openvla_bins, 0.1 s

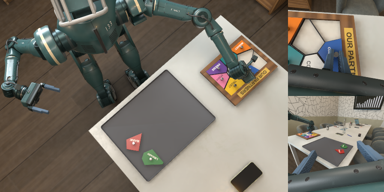R -419 21 1335, 96 25 -8, -26 81 -52, 110. L 560 -125 1543, 59 -5 81, 47 83 -29, 13. Base. Camera 2271, -8 -29 -95

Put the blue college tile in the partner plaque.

128 128 128 128 128 128 255 128 128 130 128 128 128 16 128 128 128
